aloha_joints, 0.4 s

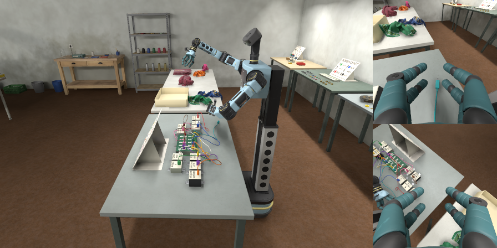R joints 101 63 -70 74 -75 90 -120, 570 -363 503, 40 40 -82, 71 -71 0, 40, tips 19 -28 131, 19 28 131, -19 28 131, -19 -28 131. L joints 47 23 -90 93 111 -32 16, 299 -148 132, -27 -86 -44, -95 30 0, 30, tips 19 23 131, 19 -22 131, -19 -23 131, -19 22 131. Torso joints 811. Base. Camera 457 1714 888, 5 -90 -43, -100 -5 -2
[0.820, 0.406, -1.578, 1.630, 1.944, -0.565, 0.280, 0.26, 0.019, 0.023, 0.131, 0.019, -0.022, 0.131, -0.019, -0.023, 0.131, -0.019, 0.022, 0.131, 1.761, 1.102, -1.222, 1.283, -1.308, 1.579, -2.089, 0.36, 0.019, -0.028, 0.131, 0.019, 0.028, 0.131, -0.019, 0.028, 0.131, -0.019, -0.028, 0.131, 0.811, 0.000, 0.000, 0.000]

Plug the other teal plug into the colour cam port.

[0.573, 0.256, -1.447, 1.339, 2.069, -0.655, -0.105, 0.29, 0.019, 0.024, 0.131, 0.019, -0.024, 0.131, -0.019, -0.024, 0.131, -0.019, 0.024, 0.131, 1.761, 1.100, -1.222, 1.282, -1.308, 1.578, -2.088, 0.36, 0.019, -0.028, 0.131, 0.019, 0.028, 0.131, -0.019, 0.028, 0.131, -0.019, -0.028, 0.131, 0.812, 0.000, 0.000, 0.000]
